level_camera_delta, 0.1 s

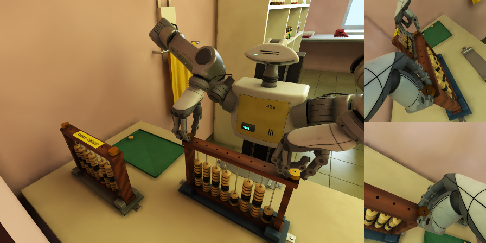R 3 335 501, 0 100 0, -73 0 -68, 18, tips 16 32 134, 27 66 135, 7 67 135, -11 43 65. L 245 335 326, 0 100 0, 88 0 -48, 18, tips 15 -32 134, 26 -67 135, 6 -65 135, -11 -44 67. Base. Camera 577, -3 49 87, 100 6 0

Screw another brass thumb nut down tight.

R499500500500508501485t504536484i496483493m499484492r500501498 L501499501500507500485t503466486i497520492m500517492r500500497 B500500500
